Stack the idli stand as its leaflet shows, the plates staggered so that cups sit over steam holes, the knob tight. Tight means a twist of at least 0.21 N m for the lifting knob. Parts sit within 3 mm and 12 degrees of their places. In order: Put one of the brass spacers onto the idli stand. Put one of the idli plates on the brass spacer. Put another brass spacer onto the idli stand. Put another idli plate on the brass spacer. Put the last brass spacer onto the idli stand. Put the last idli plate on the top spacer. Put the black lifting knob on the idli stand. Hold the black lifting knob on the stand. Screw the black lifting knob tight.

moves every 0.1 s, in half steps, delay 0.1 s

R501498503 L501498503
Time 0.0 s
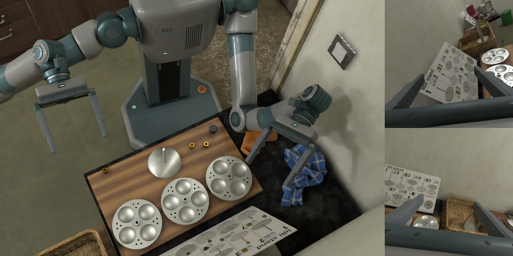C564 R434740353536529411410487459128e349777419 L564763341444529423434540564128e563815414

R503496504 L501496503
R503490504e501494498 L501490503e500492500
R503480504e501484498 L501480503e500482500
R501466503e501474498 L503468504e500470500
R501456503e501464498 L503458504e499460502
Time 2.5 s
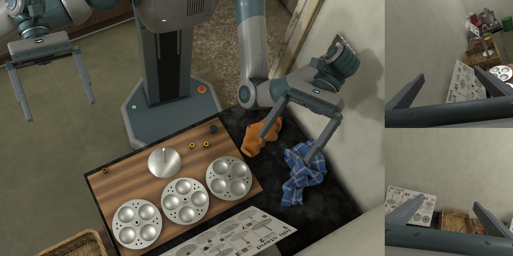C564 R434690353536529412410487459128e348727420 L564713341444529423434540564128e564766414

R503442504e502448496 L503442504e500444500
R503444504e501450498 L503444504e499446502
R503440504e501446498 L501442503e499444502
R501438503e501446498 L501440503e499444502
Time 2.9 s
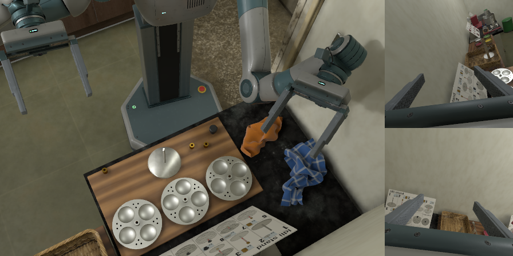C564 R434682353536529412410487459128e348718420 L564705341444529423434540564128e564757414

R501438503e501444498 L500438504e500442500
R503440504e501446498 L502440505e500444500
R502444505e504452497 L503444504e499446502
R502450505e508464493 L503452504e497452505
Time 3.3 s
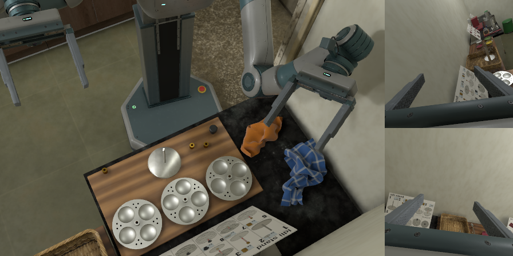C564 R434672353536529412410487459128e348709420 L564695341444529423434540564128e564748414

R502462505e508474493 L503462504e497462505
R503474504e505484494 L501474503e498474504
hold
hold
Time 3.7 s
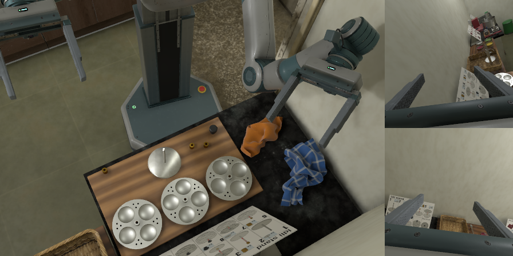C564 R434668353536529412410487459128e349706419 L564691341444529423434540564128e563743414

hold
R502498501500500500460
R506512487503494504460
R510532471505488504460
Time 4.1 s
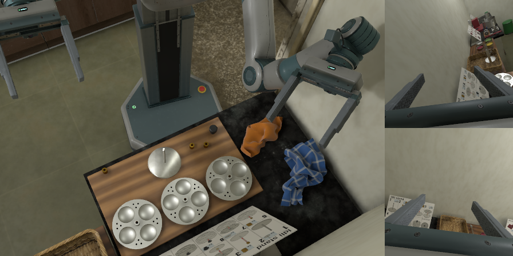C564 R435668352537530412410486458089e349705419 L564691341444529423434540564128e563743414

R519558458508484506460
R524580452510480507460
R536600460511480510482
R545614471511478510500
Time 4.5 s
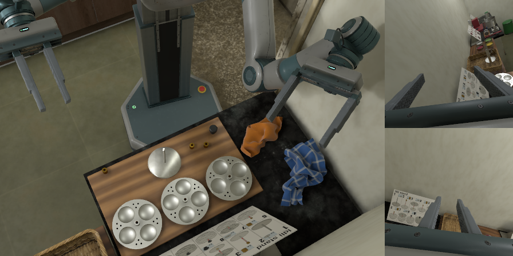C564 R437677346543535417415486450032e352713417 L564691341444529423434540564128e563743414

R553624484509480509500
R555628492509480509500
R556630499510480507500
R557630501510482507500
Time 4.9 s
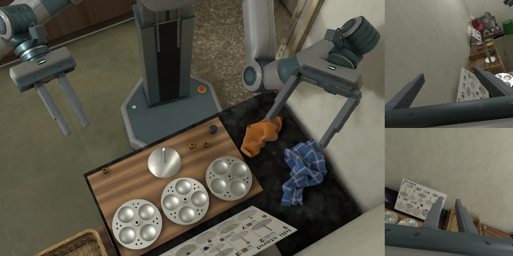C564 R446700342551542425423484439032e357731418 L564690341444529423434540564128e563743414

R561630508510482507500
R561628512509484509500
R565626518507484508500
R564626525508484506500
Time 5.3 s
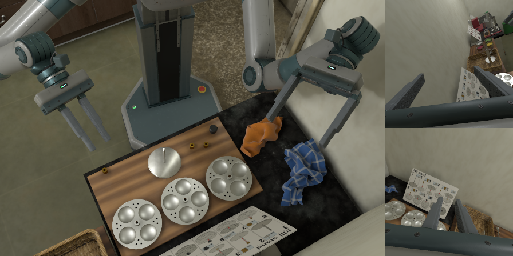C564 R456721343556548432430485431032e362743421 L564690341444529423434540564128e563743414

R567624531508484506500
R566622537510484507500
R568618542508484506500
R568616547508484506500
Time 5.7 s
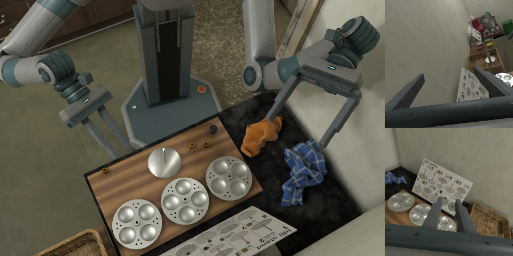C564 R466741348560553440436486424032e367753426 L564690341444529423434540564128e563743414

R569616554508482506500
R570612561509482509500
R569608568509482509500
R569604572510482507500
